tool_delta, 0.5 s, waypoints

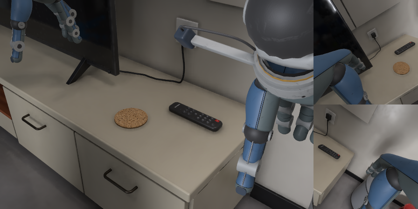R 197 377 431, 0 100 0, 65 0 76, 154, tips 26 -17 196, 37 167 199, 7 168 200, -22 168 194. L -303 364 858, 6 100 -5, -68 0 -73, 154, tips 26 17 196, 37 -167 198, 7 -168 200, -22 -169 194. Camera 575, 0 55 84, 100 0 0

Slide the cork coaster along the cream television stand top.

R500500500500500500500 L634545623497521511500
